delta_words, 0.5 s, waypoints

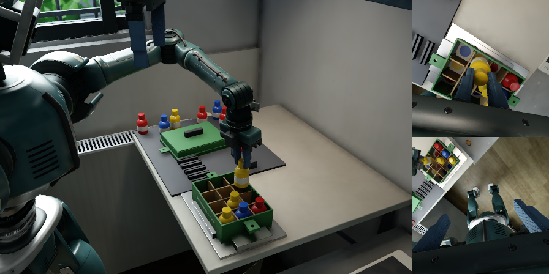R -94 187 630, 0 100 0, -13 0 -99, 110. L 97 582 884, 11 99 9, 67 0 -75, 23. Base. Camera 1597, 0 49 87, 100 1 0

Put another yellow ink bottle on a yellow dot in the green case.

R right 0 L right 1 down 32 close 5 B500500500
